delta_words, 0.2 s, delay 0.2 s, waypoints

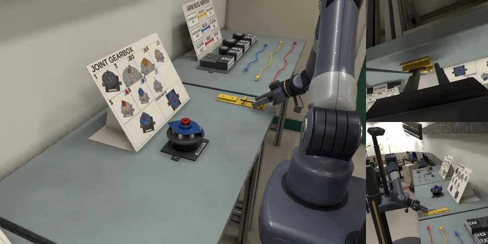R 296 559 1106, -73 58 36, -44 1 -90, 40. Base. Camera 584, 0 51 86, 100 0 0

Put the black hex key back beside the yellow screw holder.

R right 7 up 51 near 3 tipaway 0 B500501500
